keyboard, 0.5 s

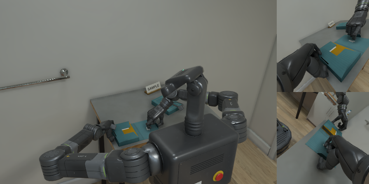R 117 1074 1277, -11 99 -6, -84 -12 -52, 27, tips 17 17 106, 17 76 107, 6 43 74, -10 40 66, -21 39 60. L -103 1055 1195, 42 88 23, 1 25 -97, 27, tips 16 -18 107, 16 -76 108, 6 -44 75, -10 -40 66, -21 -39 59. Base. Camera 1073, 1 55 84, 100 -3 0

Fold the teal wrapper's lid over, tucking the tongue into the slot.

R> a7 s3 x1 thumb -1 0 0
